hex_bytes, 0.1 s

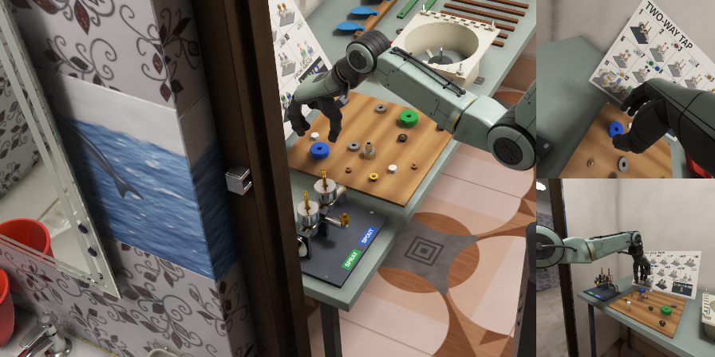R -26 1263 1479, 0 100 -1, -85 1 53, 52, tips 19 20 148, 31 91 150, 8 92 150, -13 49 79. Camera 1347, -7 68 73, 99 10 0

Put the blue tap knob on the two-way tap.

7E180D87A8008008008B2800800800800800800800800800800800800
